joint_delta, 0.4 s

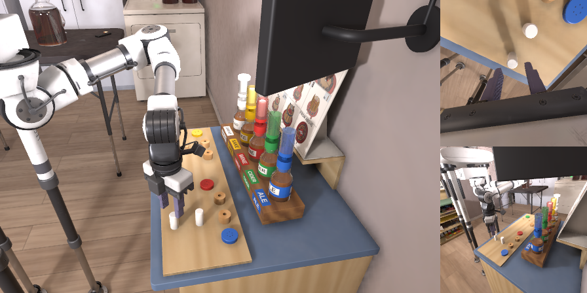R joints -44 102 94 131 84 80 43, 578 -129 81, 0 1 -100, 77 -64 0, 39. Torso joints 616. Base. Camera 674 -652 606, 3 83 -56, 100 -3 1

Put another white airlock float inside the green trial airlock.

R494481538501542478504500 B500500500
